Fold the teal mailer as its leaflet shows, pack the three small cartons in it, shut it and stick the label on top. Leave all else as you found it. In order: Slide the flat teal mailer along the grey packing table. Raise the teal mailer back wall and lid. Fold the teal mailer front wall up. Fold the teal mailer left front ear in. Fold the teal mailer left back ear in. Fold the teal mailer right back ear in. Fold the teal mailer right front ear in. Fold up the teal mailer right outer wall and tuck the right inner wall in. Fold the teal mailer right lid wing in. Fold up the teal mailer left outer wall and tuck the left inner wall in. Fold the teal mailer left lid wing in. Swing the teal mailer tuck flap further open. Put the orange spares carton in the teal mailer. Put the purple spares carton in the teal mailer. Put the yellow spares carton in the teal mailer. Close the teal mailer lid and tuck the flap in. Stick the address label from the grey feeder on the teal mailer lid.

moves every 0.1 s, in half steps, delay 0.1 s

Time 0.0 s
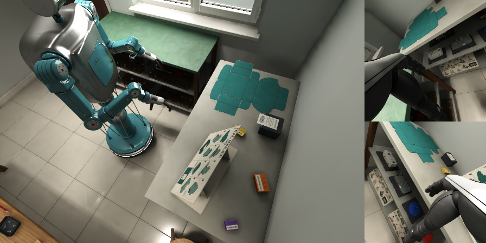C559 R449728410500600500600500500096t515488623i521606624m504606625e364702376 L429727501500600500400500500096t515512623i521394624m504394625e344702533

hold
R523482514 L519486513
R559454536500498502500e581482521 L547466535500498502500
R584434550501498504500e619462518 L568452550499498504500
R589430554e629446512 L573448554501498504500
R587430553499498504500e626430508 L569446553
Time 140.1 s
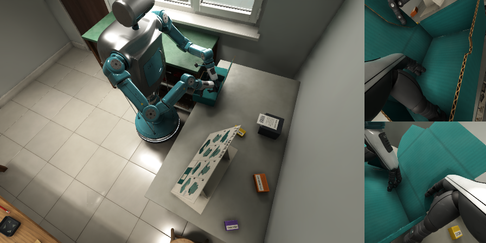C559 R528730441520598504596479519066t515487623i516595626m506543574e441706388 L536754479502600498450502587096t515509623i521398625m504396625e485723558

R500502498 Lm502513502
R479498493500490500500i500503499
R452492488498480500500
R438492499485484500500 Lm501513502
R439496520469494498500i500501500 Lm501514502
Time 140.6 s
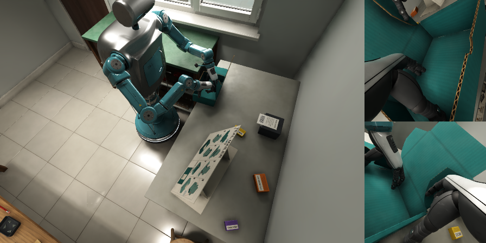C559 R523729439520598505594479526068t515487623i515597625m506543574e437706383 L536754478502600498450503587096t515509623i521398625m504396625e485723558

R444502535457502497500i500499500
R450504541453506496500i500505499e540502539
R491506545480506505500i500507499
R541510548518504517500t500505501i500502500 Lm502514501
R567518546539504524500t500504501i500499500
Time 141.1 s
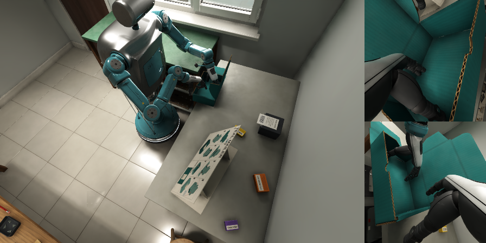C559 R510729447521595477594487530070t515487623i515602624m506543574e443706389 L536754478502600498450503587096t515509623i521398625m504397625e485723558

R566528542540504523500t500503501i500498501
R549550525526506519500
R532576504511508515500 Lm501511502
R518590494502508509500 Lt496494501m501510502
R510590494499506504500 L496524507
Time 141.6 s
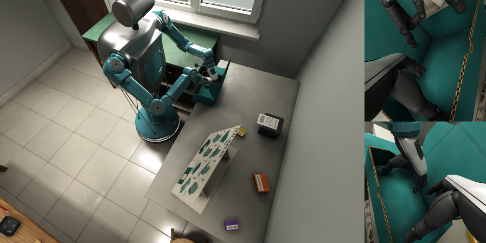C559 R523740455502600501597498523066t515491624i515602625m506543574e448709399 L536754478502600498450502587095t515509623i521398625m505400625e485723558

R505574497 L496490507t497494501
R504552499 L494444507i500501500
R502528500 L492404506t501504499i500496499m500499501
R497524497t501501500 L489394512502504500500t503508499m499488499
Rt501505502i501497501m500500499 L498424541501522496500m499486498
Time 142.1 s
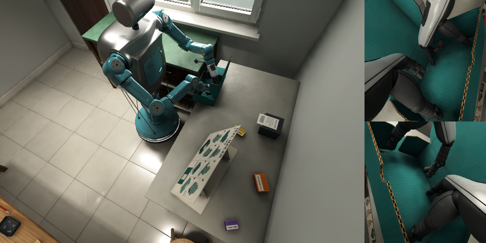C559 R525754455501600500598499520068t514489623i515600625m506543574e445713402 L534743480501600500451501587087t512504624i521398625m506408627e489721558

Rt501511503i501492502m500500497 L505460576502544490500
Rt501516504i501489503 L510480599503556486500t501501500m499496499e494456589
Rt501512503i501493502m500500497 L511482602503558486500e488454586
Rt501514503i501491502m500500497 L512482600503558486500e488450578
Rt501513503m500500497 L512482598503558486500e487450567
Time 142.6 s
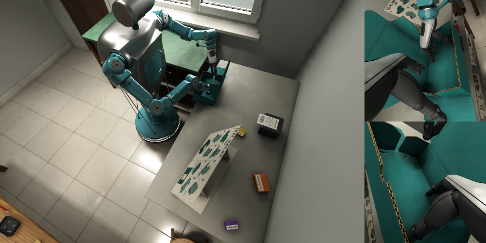C559 R525754455501600501598498521066t514490624i514598626m506543571e445713402 L535730499510599500487501599096t515512623i521394624m504394625e491710575

Ri501493502m500500497 L510488567502540490500e492466541
Rt501510502i501495501m500500497 L506496526501516496500
Rt501507502i501498501m500500497
Rt501506502i501500500m500501498
Rt501505502i501501500m500501500
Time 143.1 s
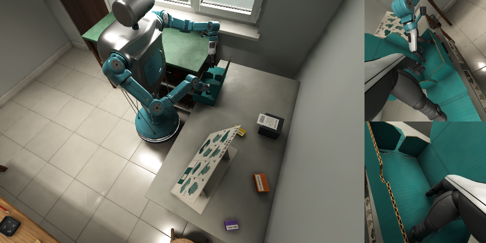C559 R525754455501600501598499521067t514489623i515597626m506544566e445713402 L537727513517598497515500599096t515512623i521394624m504394625e489703585

Rm500500502 Lm500503500
Li498500500m500523497
Rm500500502 Li496500500m501550480
Li495500500m502555457
Lm502535457
Lm501513473
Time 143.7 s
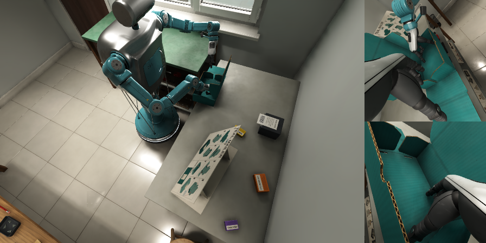C559 R525754455501600500598498521068t514489623i515599626m506544568e445713402 L537727513517598497515500599078t515512623i517394624m505443605e489703585

hold
Lm500501494
Rt501506502i501498501m500500501 L502504500500502498500t500499501i499503501
Rt501511503i501493502 L491512512498512485500t500494501i499506501
Rt501518504i501487503m500500499 L476522529494524466500t500489501
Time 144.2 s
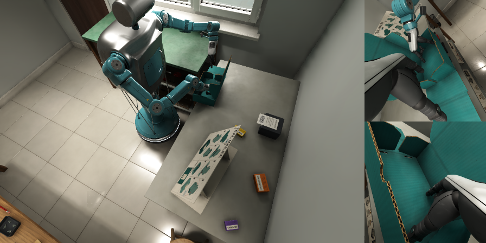C559 R525754455501600501598498521068t514489623i515599626m506544568e445713402 L537727513518598497516500599070t515512623i516397625m506456575e489703585

Rt501517504m500500497 L465532539493528455500t500489501i500505500
Rt501514503i501490502 L463540540493528453500t500496501i500504500e387522539
Rt501511503i501493502m500500497 L460558543492522450500t500501499i500504500
Rt501509502i501496501m500500497 L457580549493512449500t500502499
Rt501509502 L471596540497506456500t500498499
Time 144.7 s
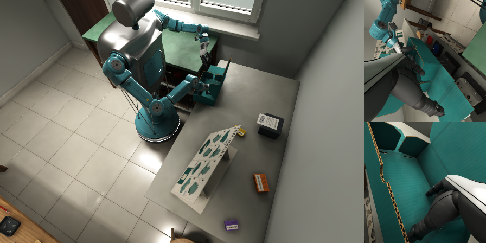C559 R525754455502600501598498521066t514490624i514598626m506544566e445713402 L529736522552584483537496593056t515502625i515406625m506456574e463707595

Ri501497501 L493604521500502467500t500499500i500502500
Rm500501500 L510590502501502480500t500493501i500509501m500500498
Rt501507502i501499500 L518564494501502490500t500501500i501500500m500500501
Rt501506502i501500500m500500502 L532536488497502495500t500494500i500505500m500500499
Rt501505502i501501500m500499503 L544514482495500497500t500501499i500495499m500500501
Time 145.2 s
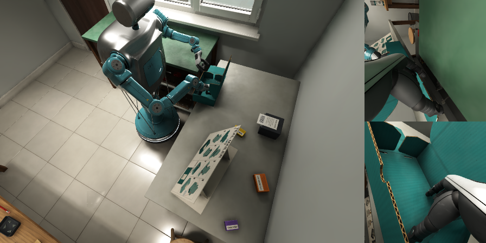C559 R525754455501600501598499520067t514489623i515598626m506545564e445713402 L528758527572566480537488592050t515498625i515412626m506456573e443714590

Rt501505502m500499504 L539482485492500500500e532512490
Rt501508502i501498500m500499504 L524448496490500506500e526498505
Rt501512503i501493502m500500502e499500498 L518428503487500517500e533484517
Rt500513503i501491502m500501498 L520422503485500527500i499499500
R495524497499500504500t500509503i501493502m500500497 L522428502487502536500i498499500
